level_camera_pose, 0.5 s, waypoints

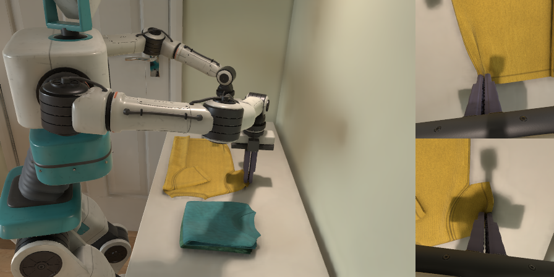R 159 613 927, 0 100 -1, 100 0 -3, 4. L 87 615 1205, 1 100 0, -100 1 2, 2. Base. Camera 630, 2 45 89, 100 -5 0
R540653482500600499600500497004 L522654551501600500400501502002 B500500500

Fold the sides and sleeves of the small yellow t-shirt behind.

R536642482506600500600494497006 L520649551511599500401511502000
